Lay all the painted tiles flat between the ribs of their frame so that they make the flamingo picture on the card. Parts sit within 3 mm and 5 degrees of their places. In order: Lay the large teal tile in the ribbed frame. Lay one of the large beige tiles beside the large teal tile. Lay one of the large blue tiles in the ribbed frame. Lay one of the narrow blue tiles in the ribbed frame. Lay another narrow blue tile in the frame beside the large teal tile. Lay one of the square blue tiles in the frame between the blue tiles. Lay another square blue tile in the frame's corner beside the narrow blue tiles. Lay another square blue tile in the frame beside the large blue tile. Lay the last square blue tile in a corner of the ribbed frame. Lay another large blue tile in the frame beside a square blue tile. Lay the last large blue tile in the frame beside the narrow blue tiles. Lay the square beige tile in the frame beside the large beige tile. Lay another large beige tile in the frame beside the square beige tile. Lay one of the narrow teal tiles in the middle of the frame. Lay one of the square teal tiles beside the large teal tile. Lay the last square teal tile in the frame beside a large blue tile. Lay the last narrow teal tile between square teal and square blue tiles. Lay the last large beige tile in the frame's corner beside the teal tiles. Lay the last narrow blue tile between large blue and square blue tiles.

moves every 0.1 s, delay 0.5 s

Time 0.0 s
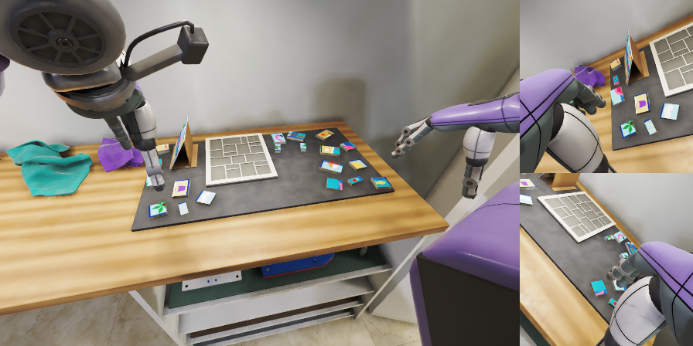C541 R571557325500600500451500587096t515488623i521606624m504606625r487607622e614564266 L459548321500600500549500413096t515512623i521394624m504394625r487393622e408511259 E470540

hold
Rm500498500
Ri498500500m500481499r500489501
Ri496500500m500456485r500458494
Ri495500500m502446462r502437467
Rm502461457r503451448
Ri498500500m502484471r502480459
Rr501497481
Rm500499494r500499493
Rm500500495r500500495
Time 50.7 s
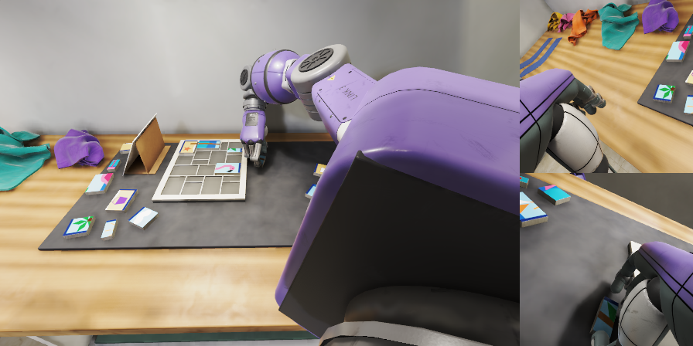C540 R502595384514599494476497403031t516515608i516578608m506543574r490540566e528530349 L424548286500600500587500450096t515512623i521394624m504394625r487393622e409531215 E439540

Rt500505499i500495500
Rt501511499i501489500
Rt500502499i500498499
Rt500503499i500497499m500500497r500500497
R500501500i500497498
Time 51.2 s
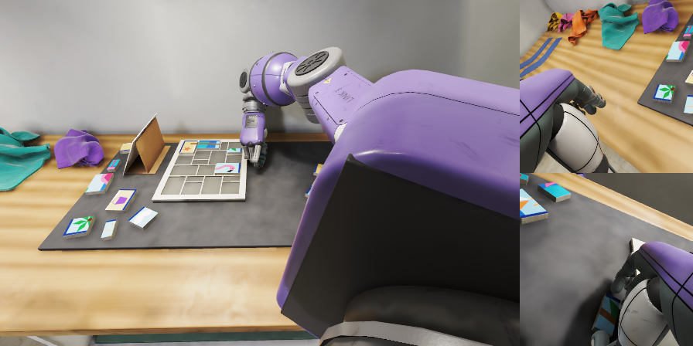C540 R502596384515599494476498403031t516515608i516578608m506543574r490540566e527531349 L424548286500600500587500450096t515512623i521394624m504394625r487393622e409531215 E439540

Rt500504499m500500497r500500497
R500499500m500500497r500500497
R500495500m500500497
R500491500500501500500m500500497r500500497
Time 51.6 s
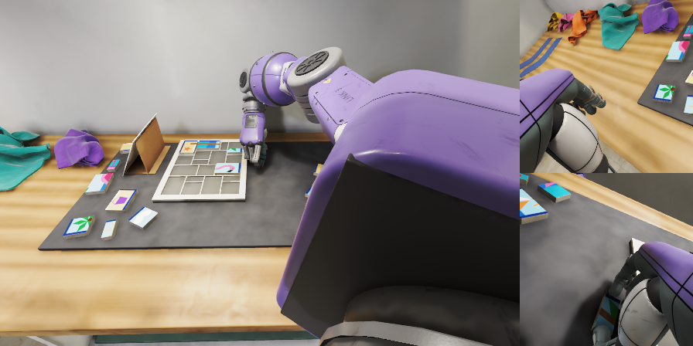C540 R502596384515599494476498403024t517520607i517573608m506543574r490540566e527531349 L424548286500600500587500450096t515512623i521394624m504394625r487393622e409531215 E439540

R500486500500503500500m500500497
R498485502500508500500
R495485504500515500500m500501498r500501499
R492490505500523500500
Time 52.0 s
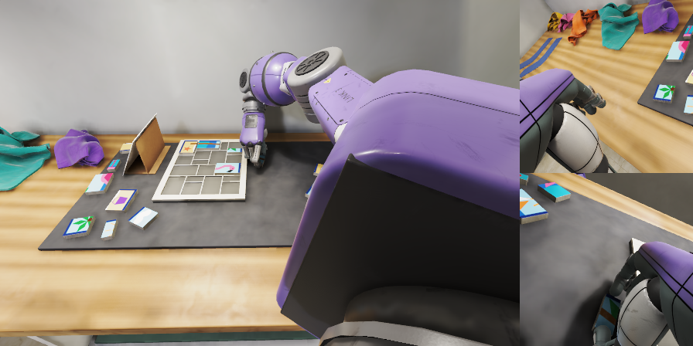C540 R502596384515599494476498403024t516520607i516574608m506543570r490540561e527531349 L424548286500600500587500450096t515512623i521394624m504394625r487393622e409531215 E439540

R489495506499531500500
R488498508499535500500m500500499r500501499
R487500509500538500500
R487500508500538500500
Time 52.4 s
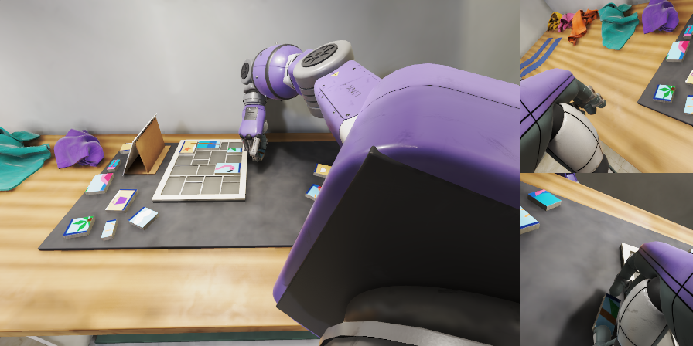C540 R501590384514599493468498405024t516520607i516574608m506544566r490540559e529529349 L424548286500600500587500450096t515512623i521394624m504394625r487393622e409531215 E439540

R487500508500539500500
R487500508500539500500
R487500508500540501500
R487500508500539501500
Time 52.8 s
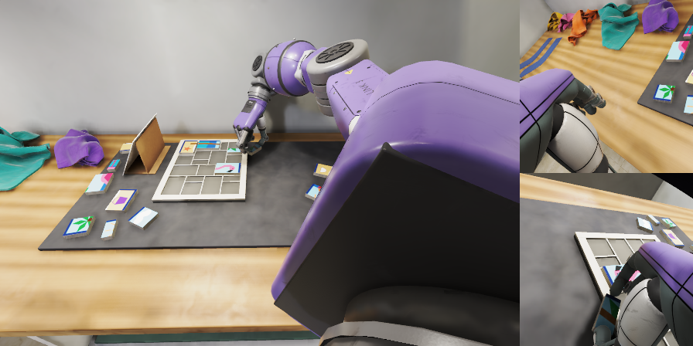C540 R496588387509599486424498435024t516520607i516574608m506544565r490542558e537528349 L424548286500600500587500450096t515512623i521394624m504394625r487393622e409531215 E439540

R487500509500539501500
R486500509500539500500
R486500508500538500500
R487500507500538501500
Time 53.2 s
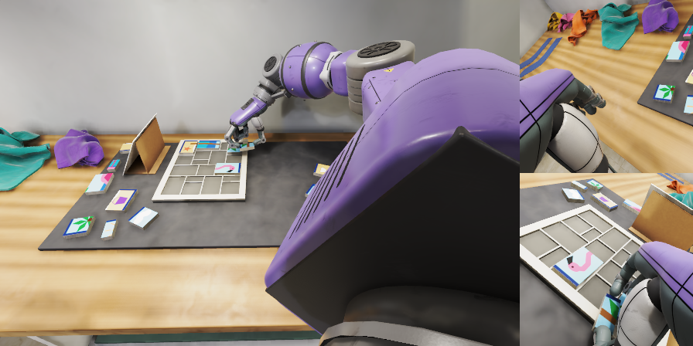C540 R490588390502598482402498480024t516520607i516574608m506544565r490542557e548527347 L424548286500600500587500450096t515512623i521394624m504394625r487393622e409531215 E439540

R487500507500538501500
R487500508500538501500
R487500508500537500500
R487500508500537500500
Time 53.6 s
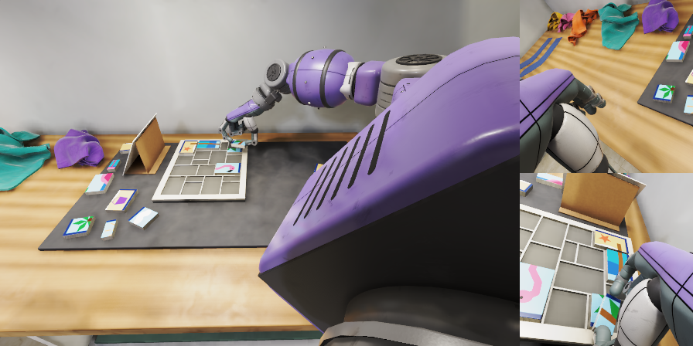C540 R484588394492598484407498537024t516520607i516574608m506544565r490542557e561530343 L424548286500600500587500450096t515512623i521394624m504394625r487393622e409531215 E439540

R487500508501536500500e479491509
R488500508501534501500e475492509 Le500498499
R491501506501528501500
R495503504500518500500
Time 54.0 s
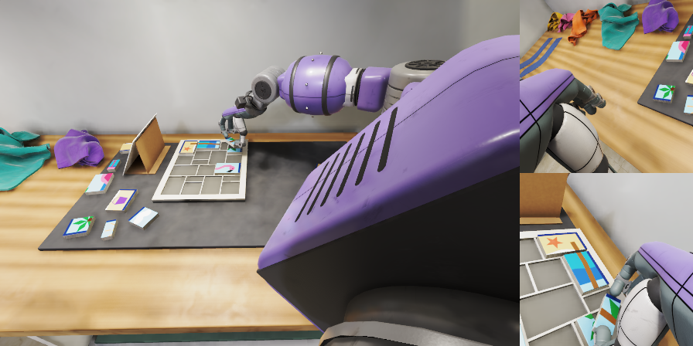C540 R478588398483598491446498584024t516520607i516574608m506544564r490542557e563531342 L424548286500600500587500450096t515512623i521394624m504394625r487393622e409531215 E439540

R497504503500510500500
R499504501500504500500
R500504500
R500504500
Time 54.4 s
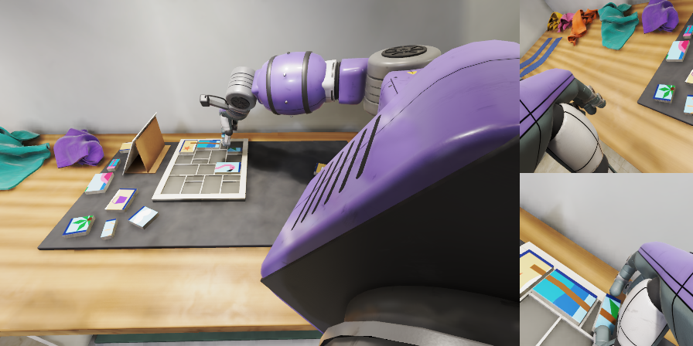C540 R473588401480598500486497599024t516520607i516574608m506544564r490542557e556528345 L424548286500600500587500450096t515512623i521394624m504394625r487393622e409531215 E439540

hold
hold
hold
hold
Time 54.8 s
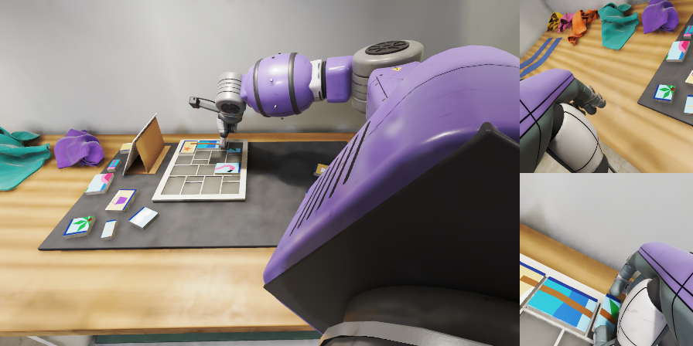C540 R472590402480598503499497600024t516520607i516574608m506544564r490542557e550527347 L424548286500600500587500450096t515512623i521394624m504394625r487393622e409531215 E439540

hold
R501503500500500498500
R501505500500500497500
R500506500
R500506500
R500505500
R500503500
